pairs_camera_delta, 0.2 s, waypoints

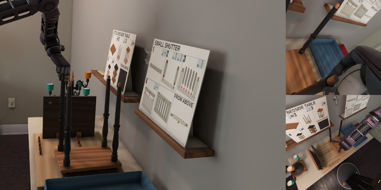R -368 -75 1459, -8 97 23, 80 20 -56, 8, tips 10 24 104, 13 53 105, 6 37 54, -8 34 49, -18 33 44. Base. Camera 707, 9 -97 -23

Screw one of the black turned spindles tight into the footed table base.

position x=+0 y=+0 z=+0 rotation rx=+3.9 ry=-43.5 rz=-9.7 grip=+9 thumb thumb_x=+2 thumb_y=-6 thumb_z=+0 index index_x=+0 index_y=+6 index_z=+0 middle middle_x=+0 middle_y=-1 middle_z=+6 ring ring_x=+0 ring_y=+0 ring_z=+2 little little_x=+0 little_y=-1 little_z=+3 | base forward=+0 left=+0 turn_left=+0.0
